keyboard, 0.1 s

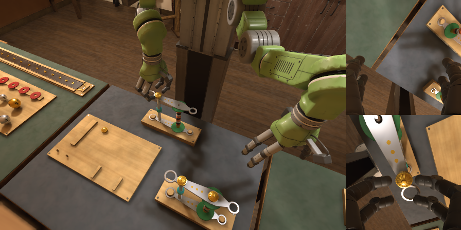R -60 510 524, 0 100 0, -74 0 -67, 33, tips 18 -24 131, 18 25 130, -18 24 130, -18 -24 130. L 279 459 247, 0 100 0, -99 0 -16, 126, tips 18 74 147, 18 -74 147, -18 -74 147, -18 74 147. Base. Camera 1540, 1 77 64, 100 -1 0

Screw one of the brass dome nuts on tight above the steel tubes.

R> a2 r2 s3 q12 x1
